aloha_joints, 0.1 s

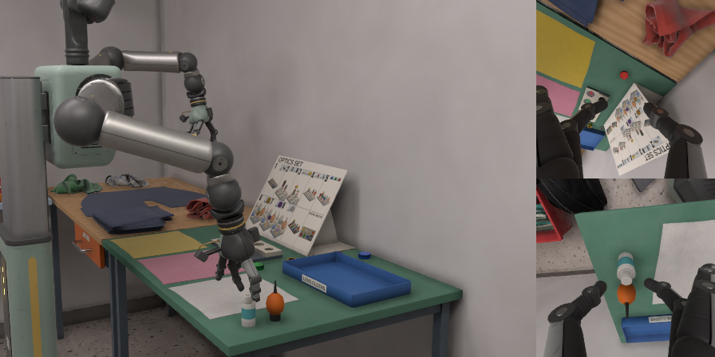R joints 95 121 -113 109 -60 -5 -13, 257 -618 87, 24 0 -97, 1 100 0, 54, tips 0 -37 145, 23 100 131, 0 35 147, -23 100 131. L joints 121 50 -116 97 -73 23 -18, 573 277 306, 10 -20 -97, 91 42 1, 51, tips 0 35 145, 23 -102 129, 0 -34 147, -23 -102 129. Torso joints 783. Base. Camera -375 -1784 566, 50 85 -17, 86 -51 0
[2.114, 0.868, -2.029, 1.686, -1.271, 0.405, -0.306, 0.41, 0.000, 0.035, 0.145, 0.023, -0.102, 0.129, 0.000, -0.034, 0.147, -0.023, -0.102, 0.129, 1.662, 2.109, -1.966, 1.908, -1.041, -0.092, -0.232, 0.43, 0.000, -0.037, 0.145, 0.023, 0.100, 0.131, 0.000, 0.035, 0.147, -0.023, 0.100, 0.131, 0.783, 0.000, 0.000, 0.000]

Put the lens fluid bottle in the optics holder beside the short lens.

[2.114, 0.868, -2.029, 1.686, -1.271, 0.405, -0.306, 0.42, 0.000, 0.036, 0.145, 0.023, -0.102, 0.129, 0.000, -0.033, 0.147, -0.023, -0.102, 0.129, 1.663, 2.092, -2.019, 1.893, -0.988, -0.102, -0.238, 0.43, 0.000, -0.037, 0.145, 0.023, 0.104, 0.128, 0.000, 0.035, 0.147, -0.023, 0.104, 0.128, 0.783, 0.000, 0.000, 0.000]
